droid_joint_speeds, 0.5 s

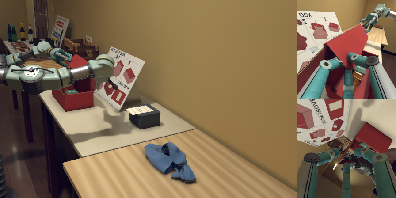R joints 82 36 -56 37 -91 102 -25, 687 -256 201, 25 83 -50, -97 20 -16, 37, tips 0 -26 147, 23 13 147, -23 13 146. L joints 54 36 -36 85 -87 57 -116, 650 107 206, 43 -89 -15, -68 -43 59, 3, tips 0 11 146, -5 -6 141, -10 0 147. Torso joints 285. Base. Camera 169 -1548 635, 49 79 -36, 86 -51 5

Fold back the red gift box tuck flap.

[0.00, 0.01, 0.00, 0.02, 0.00, 0.00, 0.01, 0.74, 0.000, 0.000, 0.000, 0.000, 0.000, 0.000, 0.000, 0.000, 0.000, 0.20, 0.08, -0.16, 0.02, -0.07, 0.20, 0.61, 0.95, 0.000, 0.073, 0.045, 0.052, -0.047, 0.055, -0.084, -0.043, 0.078, 0.000, 0.000, 0.000, 0.000]
